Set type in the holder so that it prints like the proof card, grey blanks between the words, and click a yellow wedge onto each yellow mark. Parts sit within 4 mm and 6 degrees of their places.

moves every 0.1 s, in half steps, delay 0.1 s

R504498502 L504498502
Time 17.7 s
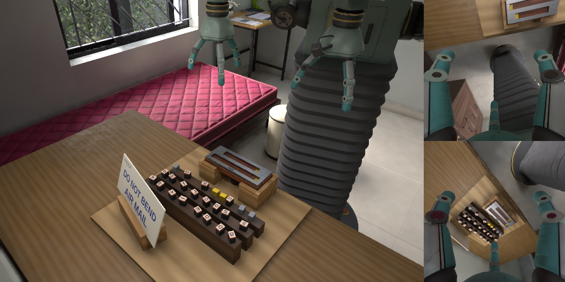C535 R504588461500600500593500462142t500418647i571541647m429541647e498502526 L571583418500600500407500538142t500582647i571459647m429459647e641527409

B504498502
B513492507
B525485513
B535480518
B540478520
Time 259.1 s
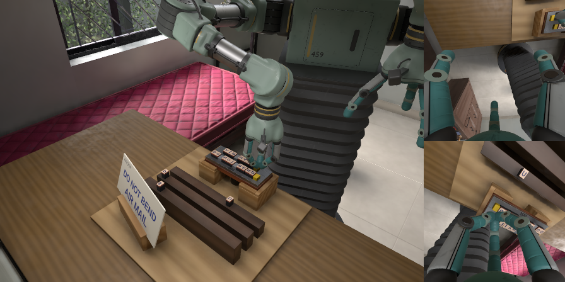C535 R533631407500600500425500567000t500493646i506505647m493505646e480548447 L592583384500600500405500530142t500582647i571459647m429459647e662527393

R478450532t500470501i527516501m475515501
R460440557t500465500i531517500m472516500
R441436581t500477499
R429444596i511506499
R423452604i504502499
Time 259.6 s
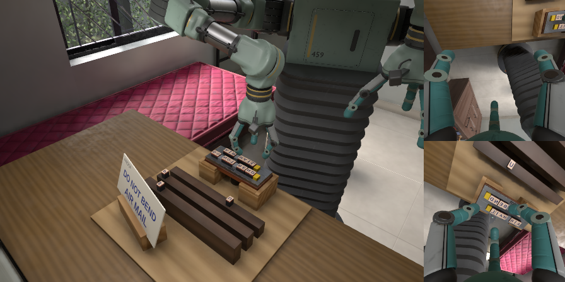C535 R527622415500600499425500567064t500458647i534521648m467520647e474542457 L592583384500600500405500530142t500582647i571459647m429459647e662527393

R421460608t500500499
R421464608t500501500i500499500
R421468608i500499500e451504646
R419470607e462514649
R421474608i500499500
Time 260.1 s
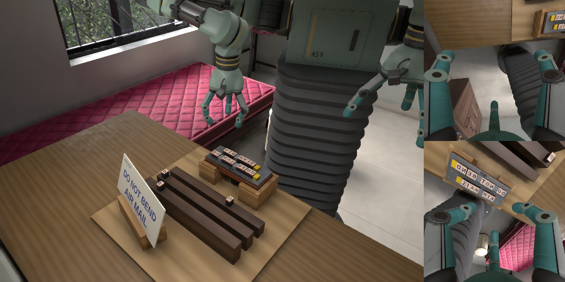C535 R509613438500600499426501567071t500456647i538522647m463522646e460540487 L592583384500600500405500530142t500582647i571459647m429459647e662527393

R427478604
R431482595
R442486580
R453490565
R468494545502500501500
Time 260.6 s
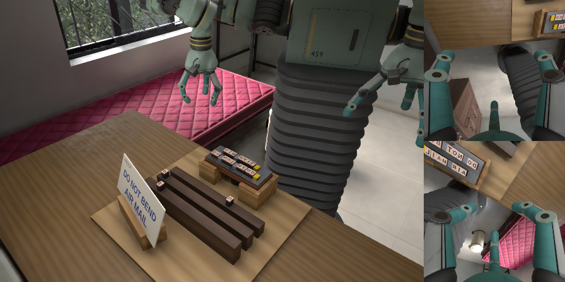C535 R492609460501600499426501567070t500457647i538522647m463522646e456551520 L592583384500600500405500530142t500582647i571459647m429459647e662527393

R481496529
hold
hold
R501496503
hold
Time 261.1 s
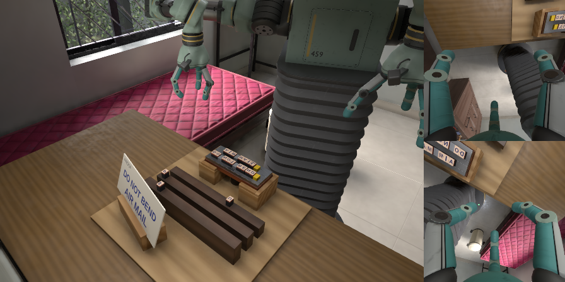C535 R488608466501600500426501567070t500457647i538522647m463522646e456559528 L592583384500600500405500530142t500582647i571459647m429459647e662527393

hold
hold
hold
hold
hold
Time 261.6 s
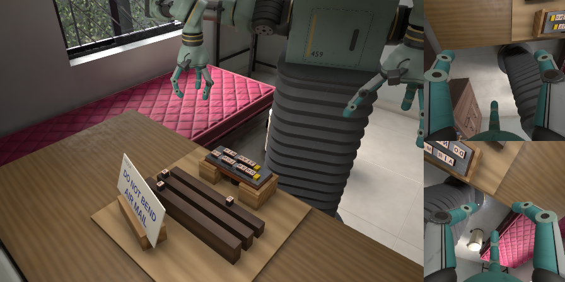C535 R487608466500600500426500567070t500457647i538522647m463522646e456559528 L592583384500600500405500530142t500582647i571459647m429459647e662527393

hold
hold
hold
hold
hold
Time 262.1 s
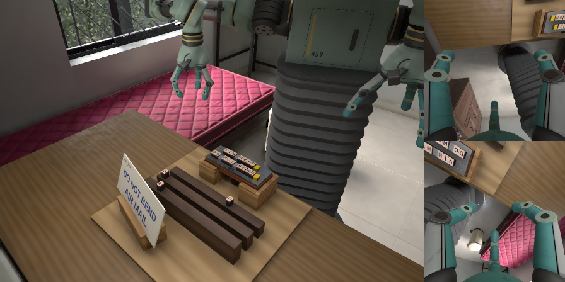C535 R487608466500600500426500567070t500457647i538522647m463522646e456559528 L592583384500600500405500530142t500582647i571459647m429459647e662527393

done
